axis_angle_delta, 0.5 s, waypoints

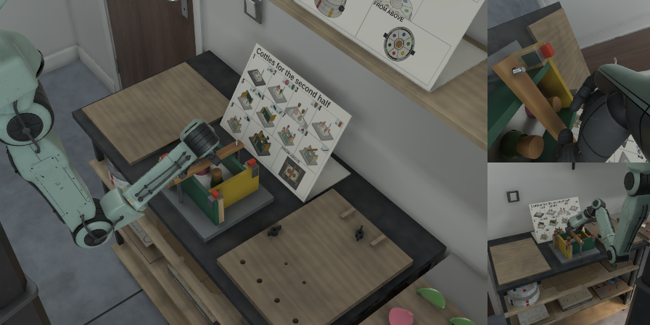R 549 -41 153, 49 -10 -87, 20 98 0, 19, tips 22 29 128, 23 83 130, 8 52 89, -13 49 79. Camera -315 -942 1434, 51 46 -73, 67 -75 0

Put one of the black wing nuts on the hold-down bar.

position: 0.0 0.0 0.0; gripper: 7.1; thumb: 0.1 -3.7 2.1; index: -0.3 3.8 1.9; middle: 0.0 0.0 0.0; ring: 0.0 0.0 0.0
